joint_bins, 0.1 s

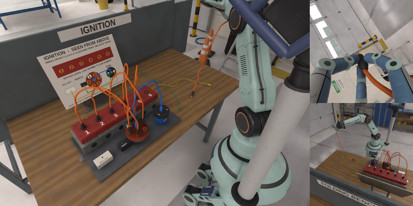R joints 45 25 68 -60 85 -32, 246 -544 1298, -62 -66 -43, 74 -33 -58, 11, tips 0 -13 146, 12 7 147, -12 7 147. Torso joints 275. Base. Camera 32 579 1621, 43 -58 -69, -80 -60 1

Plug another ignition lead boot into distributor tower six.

125 128 118 131 141 134 1 128 128 128 128 128 128 128 128 128 128 128 128 128
